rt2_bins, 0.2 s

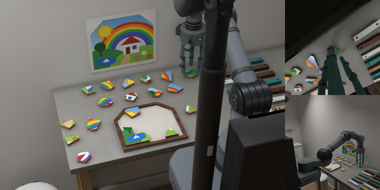R 676 -83 821, 0 0 -100, 16 -99 0, 55. Base. Camera -728 488 1947, 74 -19 -64, -27 -96 -2

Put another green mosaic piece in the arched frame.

0 129 128 128 128 128 128 145 128 128 128
